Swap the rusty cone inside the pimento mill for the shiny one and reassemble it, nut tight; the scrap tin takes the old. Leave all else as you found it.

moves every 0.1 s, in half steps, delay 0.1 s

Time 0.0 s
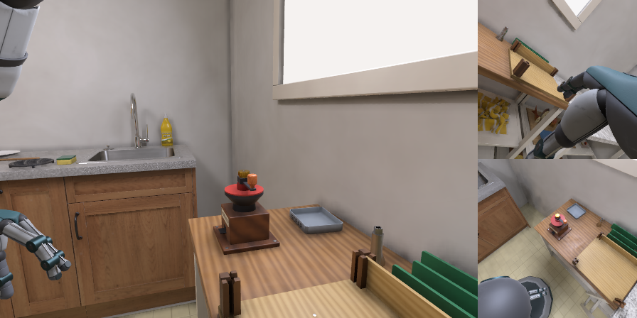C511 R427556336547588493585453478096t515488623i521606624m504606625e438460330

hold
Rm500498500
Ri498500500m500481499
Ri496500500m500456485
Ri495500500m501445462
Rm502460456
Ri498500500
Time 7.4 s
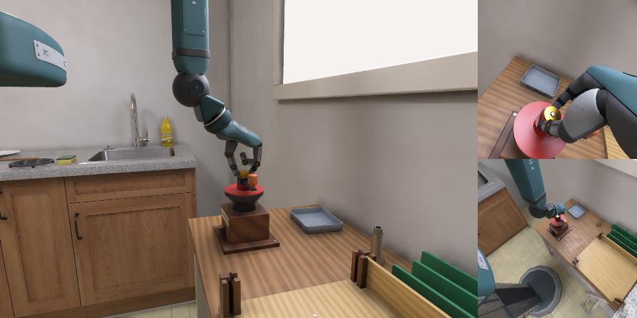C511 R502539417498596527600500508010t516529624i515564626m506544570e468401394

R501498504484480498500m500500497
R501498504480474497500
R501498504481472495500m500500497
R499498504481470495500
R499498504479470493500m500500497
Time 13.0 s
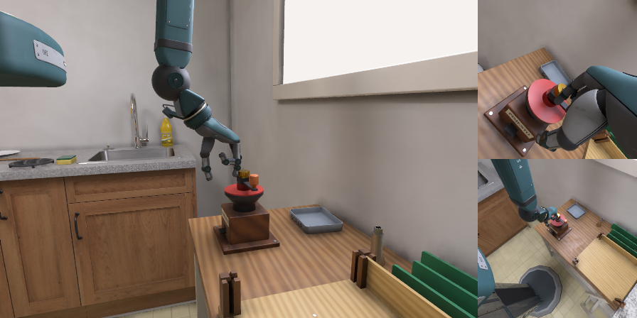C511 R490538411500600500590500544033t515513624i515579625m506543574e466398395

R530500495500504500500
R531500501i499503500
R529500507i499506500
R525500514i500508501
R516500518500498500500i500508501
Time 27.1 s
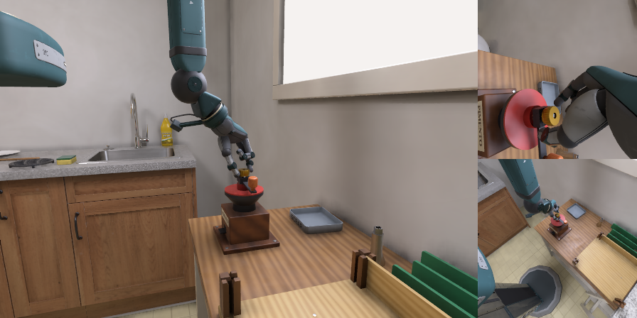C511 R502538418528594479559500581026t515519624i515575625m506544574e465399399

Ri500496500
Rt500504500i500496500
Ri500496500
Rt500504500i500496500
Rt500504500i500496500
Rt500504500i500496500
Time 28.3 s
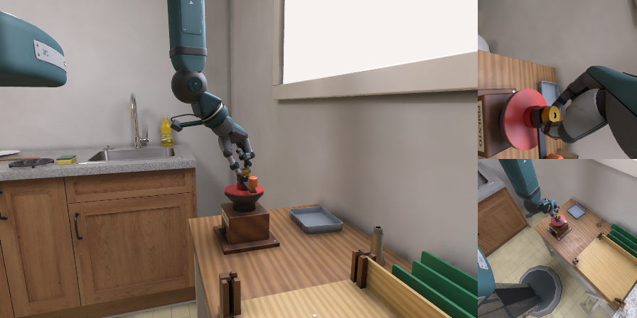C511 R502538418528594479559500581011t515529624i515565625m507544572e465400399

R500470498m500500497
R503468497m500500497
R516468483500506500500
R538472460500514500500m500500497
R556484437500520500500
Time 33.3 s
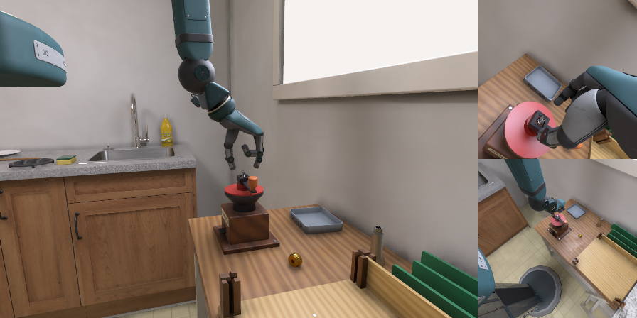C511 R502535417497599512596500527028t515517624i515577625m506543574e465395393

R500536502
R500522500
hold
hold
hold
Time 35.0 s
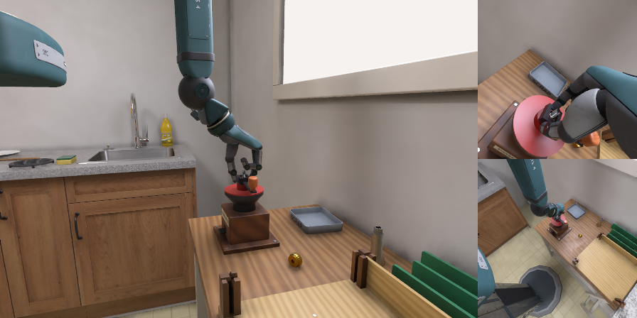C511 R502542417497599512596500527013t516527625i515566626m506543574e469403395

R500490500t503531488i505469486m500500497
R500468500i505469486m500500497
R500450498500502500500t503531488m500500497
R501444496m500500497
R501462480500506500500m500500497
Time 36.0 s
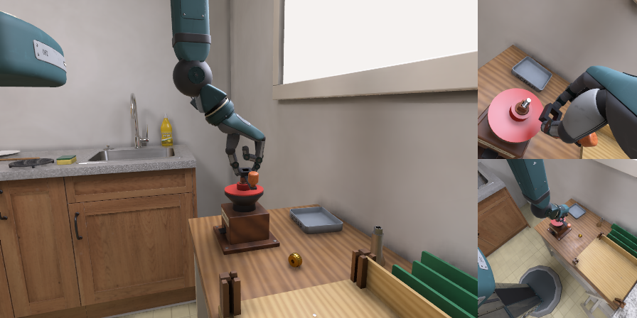C511 R503537405498599513599500516010t515529624i516564625m506544565e469398387

R500588438500514500500
R498594448498512500500t503530488m500501499
R498598458498510500500
R497600469
R497590479500504498500
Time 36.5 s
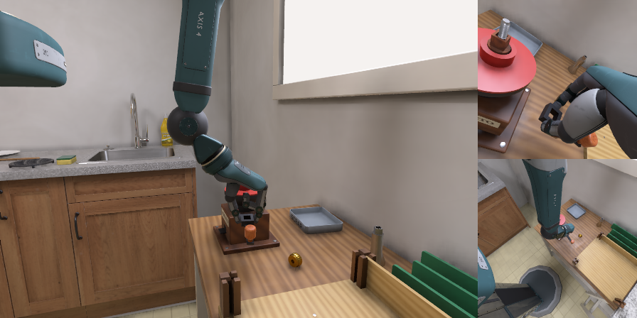C511 R503561391499599513600501504010t516529624i516564625m506545563e481421380

R499572487
R499552494500502500500
R499536496
R500520498
R500508498
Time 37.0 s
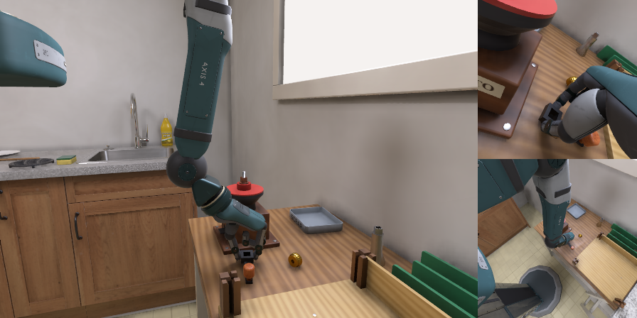C511 R503579388500599513600500501010t516529624i516564625m506545563e484439379

hold
R500500500
hold
Rt501516495i502483495
Rt501500500i500499500
Rt500498500i500502500
Rt500496500i500504500
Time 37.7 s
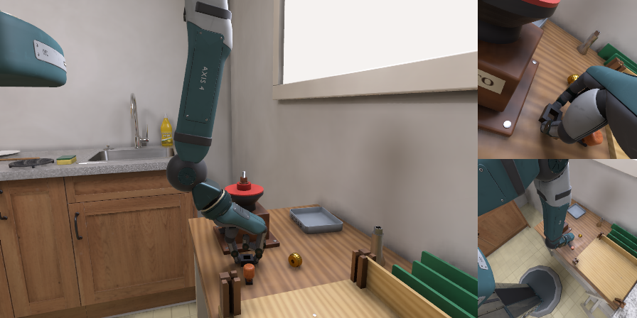C511 R503580388500599513600500501012t515528624i515565626m506545563e484440378

Rt500490500i500510500m500500502
Rt500484500i501517500m500499506
Rt500484499i501517499
Rt500494500m500500506
Rt500501500i499500500m500500506
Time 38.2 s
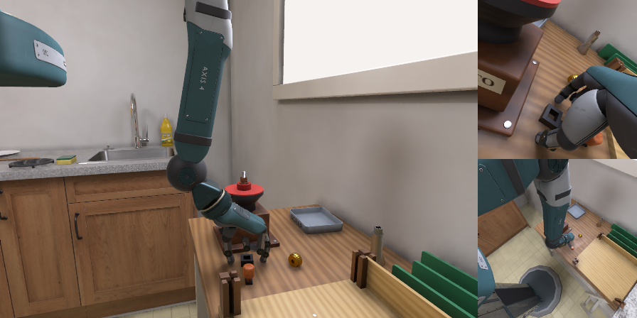C511 R503580388500599513600500501038t515511624i516584625m506544568e484440379

Ri499495500
Rm500500503
Ri500497500
R500488500
R500470500
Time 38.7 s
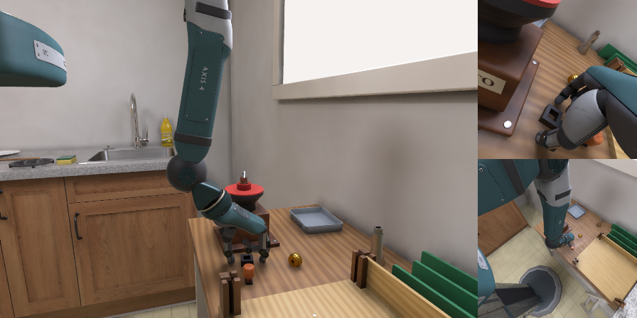C511 R503580388500599513600500501033t515514624i515580625m506544574e484440379

R501444504
R500420510502500500500
R501406521502498500500
R502404535504498499500
R503408548506496499500
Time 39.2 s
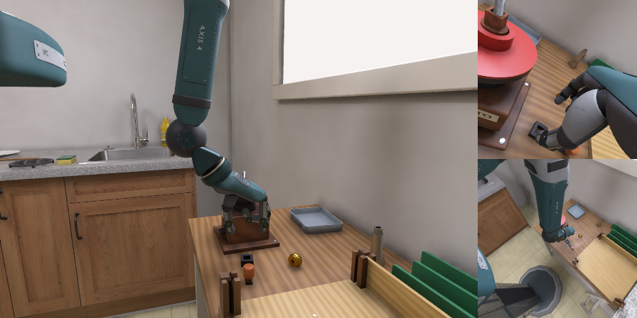C511 R503561391500599514600500502033t515514624i515580625m506544574e482424380

R503414558508496500500
R501420566510496500500
R497424573512496501500
R495436575512496503500
R493452572510496502500
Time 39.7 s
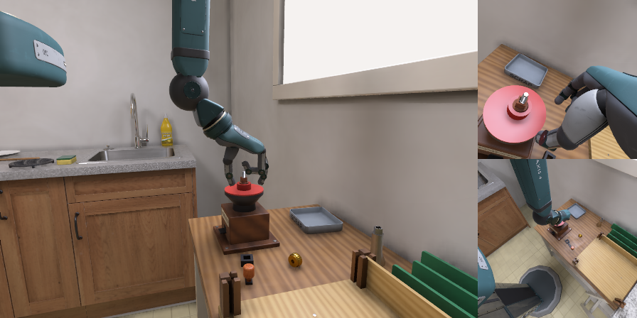C511 R503539407499597523600499505033t515514624i515580625m506544574e472403387

R493478556508496502500
R495510532
R499538514
R499552506
R500548502
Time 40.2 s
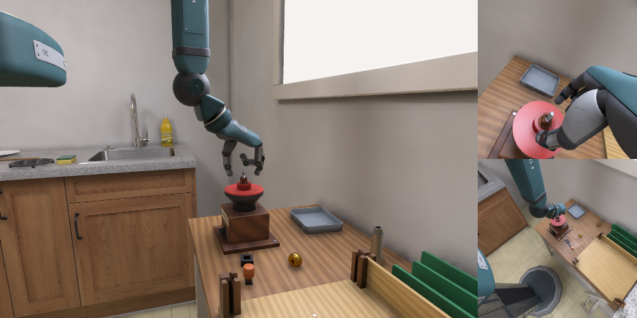C511 R502540417497596527600501507033t515514624i515580625m506544574e468401394

R498536500
R500520500
R500508500
R500502500
hold
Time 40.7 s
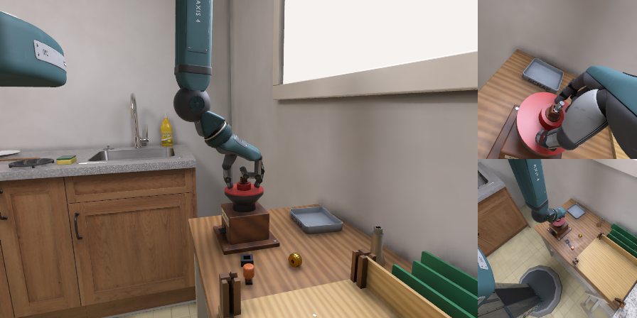C511 R502547417498596527600500507033t515514624i515580625m506544574e472409395

hold
Rt500504500i500495500
hold
Rt500504500i500495500
Rt500504500i500495500
Rt500504500
Rt499504500i500496500
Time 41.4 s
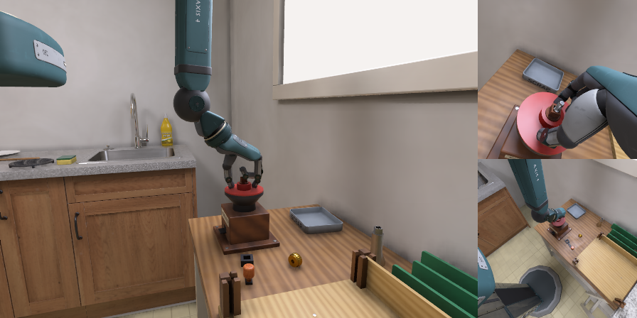C511 R502547417498596527600500507026t516517624i515574625m506544574e472409395

Rt499504500i500496500
Rt499504500i500501500
Rt500505500i500501500
Rt500505500
Rt500505500
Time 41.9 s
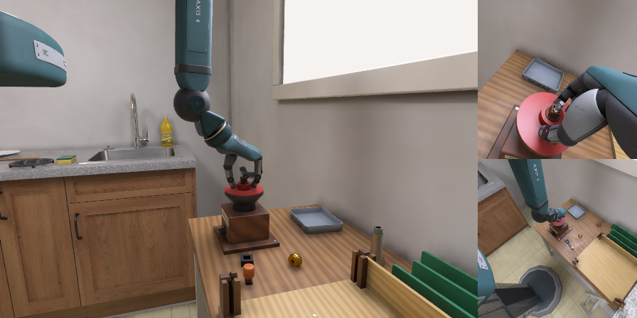C511 R502546417498596527600500507021t515522625i515572625m506544574e472409395

Rt500501500i500499500
Rt500505499i501494499m500500499
Rt500510497i501489498m500500497
Rt501513496i502487497
Rt500511497i501490498m500500497
R500488500t500507499i500494499m500500497
R500468500t500505499i500495499m500500497
R500444500m500500497
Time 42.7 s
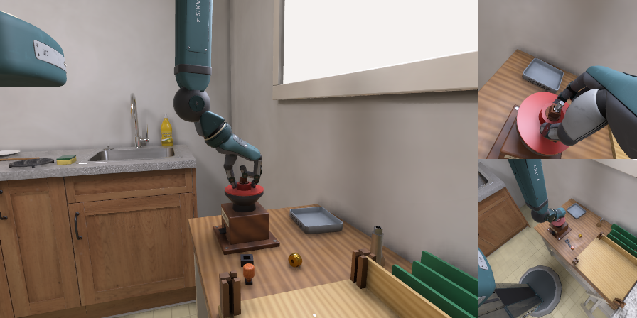C511 R502546417498596527600500507017t515525624i515571625m506544570e471408395

R500428500m500500497
R504432499t501508499i501494499m500500497
R513446499500502500500t501509499i501492499m500500497
R536470496500504500500t501510498i501491498
R566496491500508500500t501511498i501489498m500501498
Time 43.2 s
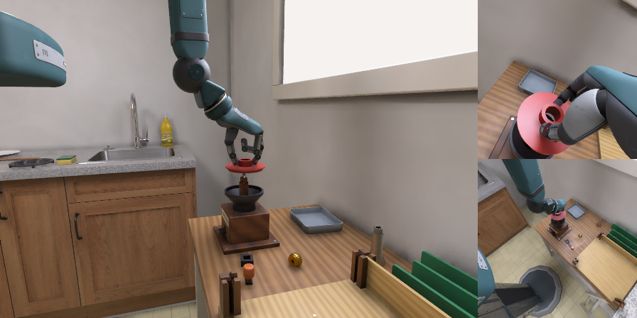C511 R503530417498596527600500507017t515526624i515571625m507544565e464394392

R588518486500510500500t501512497i501488497
R597534480500512500500t501513497i501487497
R599542474500512500500
R596550469500512498500
R590558466500512498500
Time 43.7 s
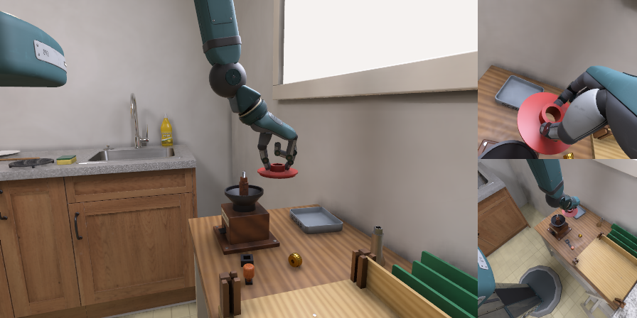C511 R522534414500596527600501499017t515526624i514570625m507545563e471401387

R584566464500512498500
R576572465500510500500
R570580465500508498500
R559588467500508498500
R546596472500506498500
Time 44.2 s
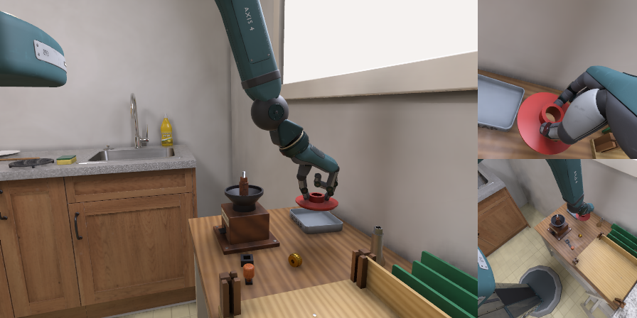C511 R545551407502596527599501489017t515526624i514570625m507545563e481423383

R532590479500504498500
R516576485
R506558493
R501542496
R500524498
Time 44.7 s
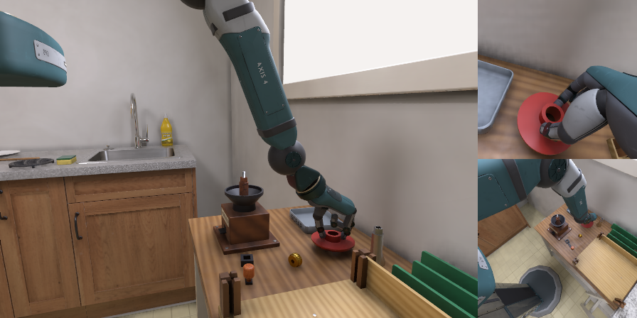C511 R554573402504596527599501485017t515526624i514570625m507545563e483447380

hold
R499502498500500500500
hold
hold
Rt500506499i501494499
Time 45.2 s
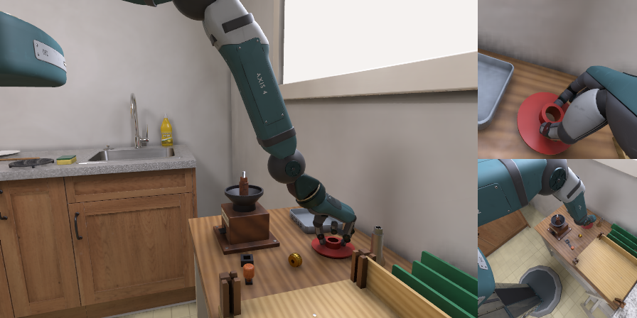C511 R554577401504596527599500485018t516525625i514572625m507545563e483450380

Rt499500500i500499500
Rt500498500i500502500
Rt500496500i500504500
Rt500488500i500510500m500499503
Rt499487500m500499506
Rt499487499i501507500m500500506
Rt499491499i501504500m500500506
Ri501501500m500500505
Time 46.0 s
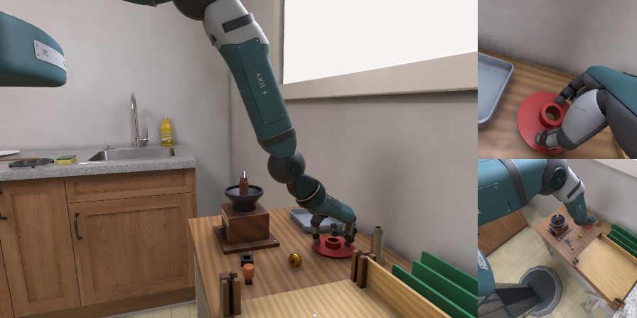C511 R554578401504596527599500485036t515512624i515582625m507544569e483450380

Rt500501500m500499504
Rt500509500i500494500
Rt501515500i501489500m500500497
Rt501516499i501486499m500500497
Rt501510499m500500497
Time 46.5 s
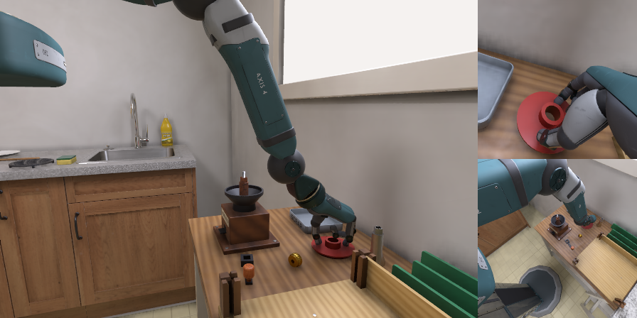C511 R554578401504596527599500485025t516519624i516575625m507544572e483450380

R500490502t500507499m500500497
R500470502t500503500i500497500m500500497
R495444505t499501500i499500500m500500497
R481424510500498500500t500502500i500499500m500501498
R465414518500496500500t500502500i500499500m500501500
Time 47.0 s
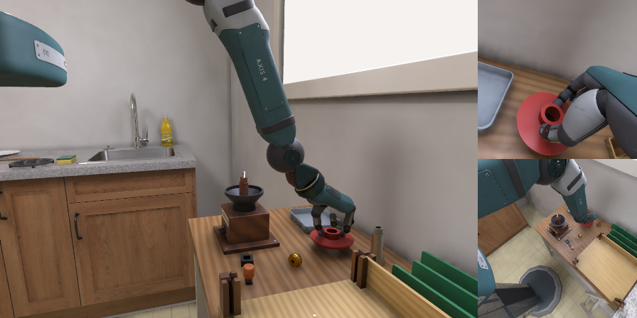C511 R553570402504596527599500485019t515524624i515571625m507544567e483443380

R451416525500494500500t500497501i500503500m500500502
R440422529502494500500t499489501i499509500m500500506
R433426531502494500500m500500506
R429430532501492502500t500493500m500500505
R425434530500492502500
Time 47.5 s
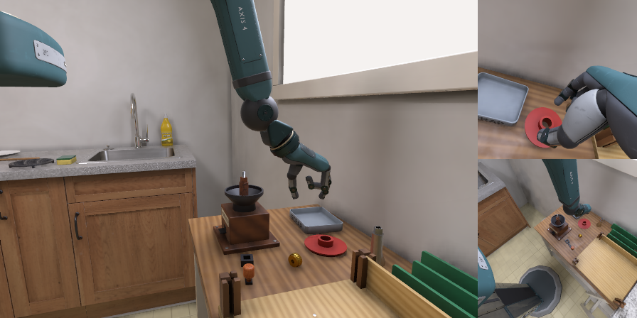C511 R538549408503596528600499490031t515516625i515579625m507544573e479419384

R421438529502492500500
R417442528502492500500
R414448527501490502500
R408454525501490502500
R413468521502490500500
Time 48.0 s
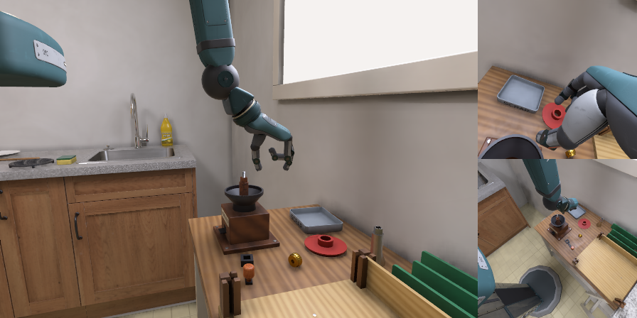C511 R517533414501596530600500498032t515514624i515579625m507544574e470400388

R424488517502492500500
R446518512501494502500
R469546509
R486560505
R495560503
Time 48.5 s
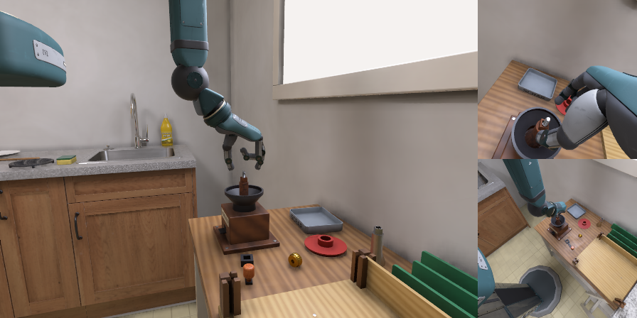C511 R502537417499595530600500503032t515514624i515579625m507544574e467398393

R498550501
R500534500
R500520500
hold
hold
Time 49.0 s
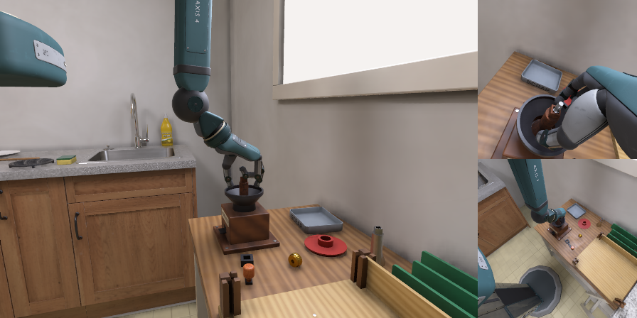C511 R502546417499595531600500504032t515514624i515579625m507544574e472409395

R500500498
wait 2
Rt500506500i500495500
hold
Ri500495500
Rt500504500i500495500
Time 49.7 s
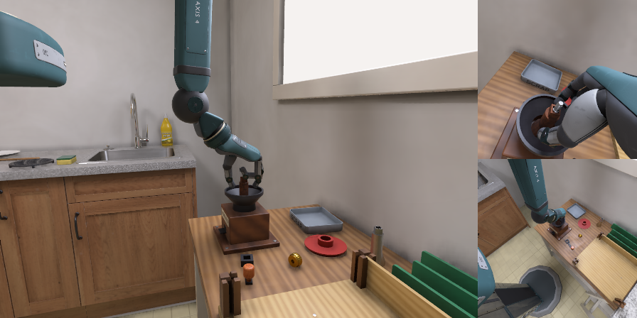C511 R502546417499595531600500503026t515519624i515575625m507544574e472409395

Rt500504500
Rt500504500i500496500
Rt500504500i500496500
Rt500504500i500496500
Rt500505500i500496500
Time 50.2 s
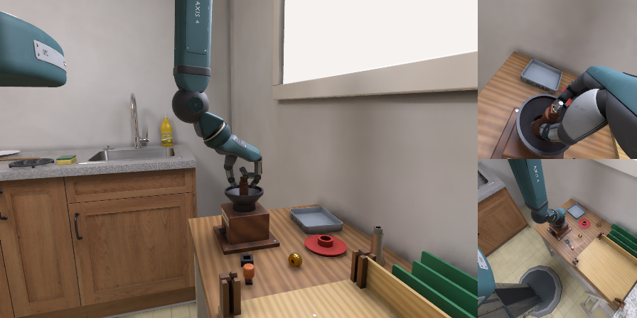C511 R502546417499595531600500503017t515524625i515569625m507544574e472409395

Rt500505500i500496500
Rt500505500i500496500
Rt500505500i500496500
Rt499500500i501495500
Rt500501500i500499500
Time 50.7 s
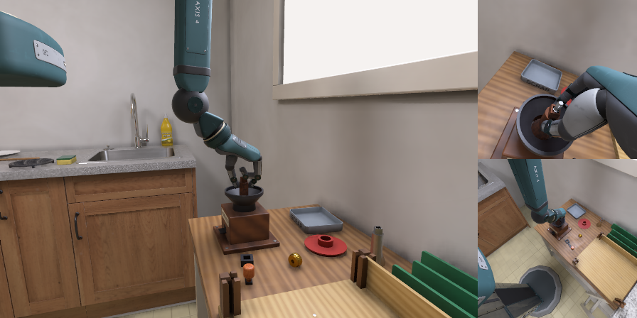C511 R502546417499595531600500503009t515530625i515564626m507544574e472409395

R500500500t500508498i501493498m500500499
Rt501517495i502487495m500500497
R500496500t502521492i503482493
R500478500t502520493m500500497
R500458500i503482494m500500497
R500438500m500500497
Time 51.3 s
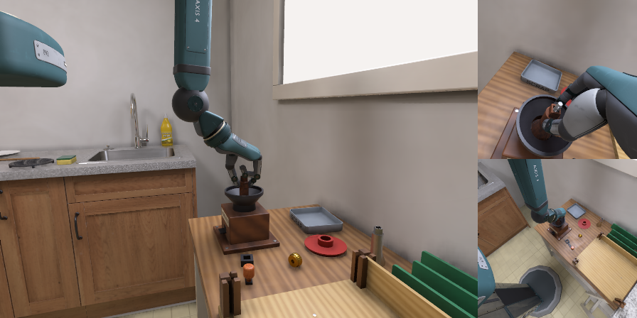C511 R502545417499595531600500503006t515532624i515563625m507544571e471408395

R500428500m500500497
R500422500
R500422500m500500497
R500428500
R503440503t503519494m500500497
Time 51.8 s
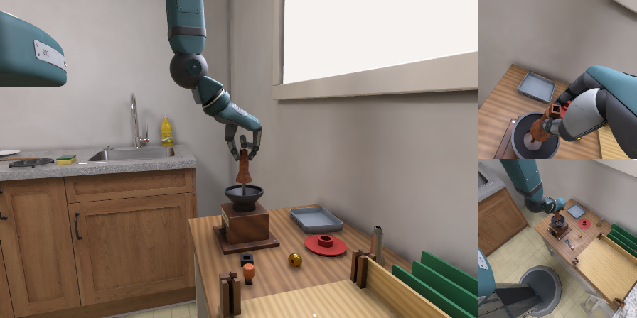C511 R502529417499595531600500503006t515532624i516563625m507544568e462391391

R522466511
R542494520m500501497
R567522528
R582538534
R588546535
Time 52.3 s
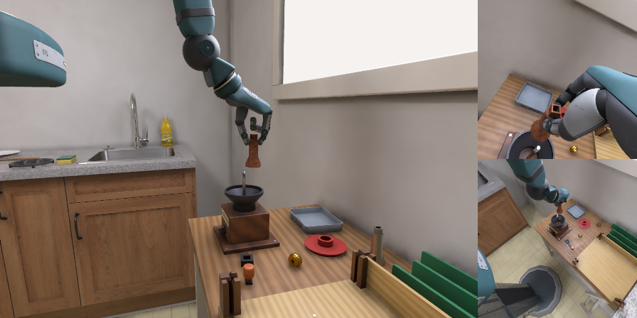C511 R511521421498595530600500503007t515532624i516563625m507545563e460387390

R587548533
R585552530
R586554529
R584558528500502498500
R580560527
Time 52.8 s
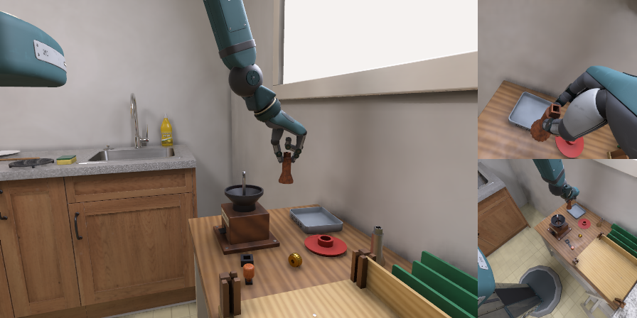C511 R533535430498595530600501503007t515532624i516563625m507545563e471406394

R576566524
R569566520
R550560514
R530546505
R513526499
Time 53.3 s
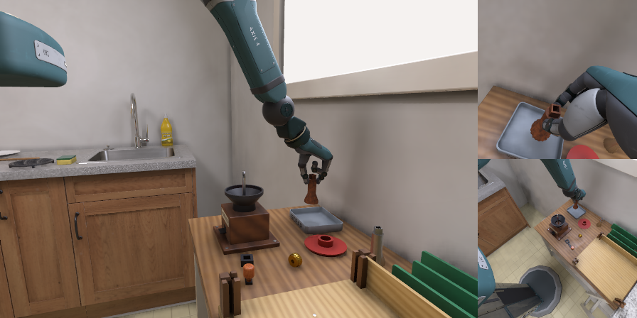C511 R551552437498595530600501503007t515532624i516563625m507545563e477430397

Rt504518494i503481493
hold
hold
R502516500
R502532500
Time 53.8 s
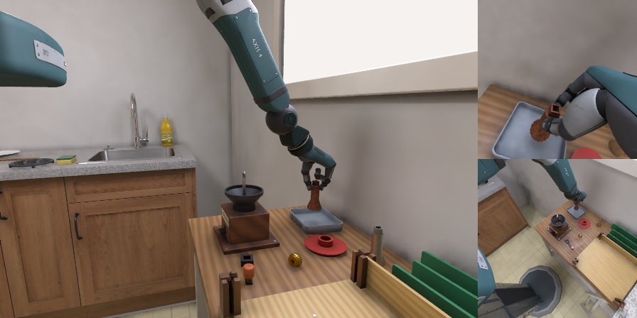C511 R553555437499595530600500503007t516532624i516563625m507545563e478434397

R502540500
R502538500
R500532500
R498522500
hold
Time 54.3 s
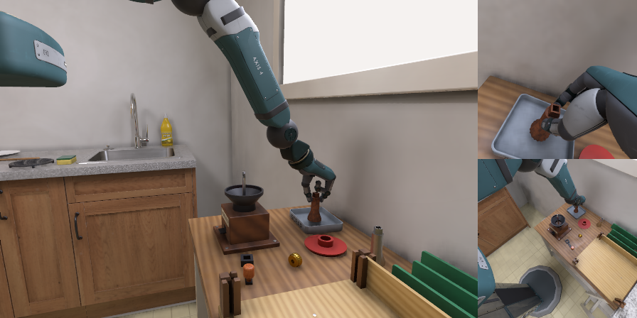C511 R553564437499595530600500503007t516532624i516563625m507545563e478444397

R499502498
hold
hold
R500500500t502514495i502486495
Rt500505499i500495499
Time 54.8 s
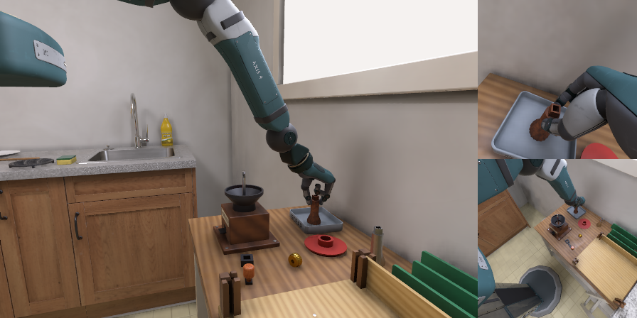C511 R553566437499595530600500503007t516532624i516563625m507545563e478445397

R500500500t500499500i500501500
Rt500497500i500503500
Rt500496500i500505500
Rt499489500i500511500m500499505
Ri500508500m500498507
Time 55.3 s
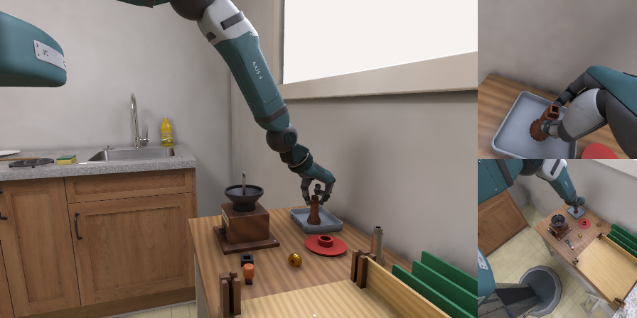C511 R553566437499595530600500503012t516528625i516566625m507545563e478445397

Rt499494500m499499508
Rm499500506
Rm500500504
R500496500m500500503
R500478500
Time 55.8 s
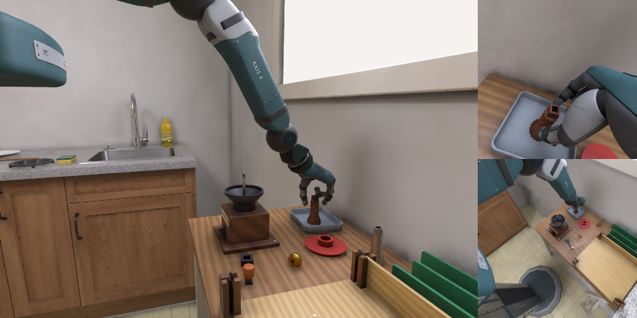C511 R553566437499595530600500503024t515519625i516574625m506544572e478445397

R500458498
R504450493
R509454480498502500500
R524466452496504501500
R536476426492506500500
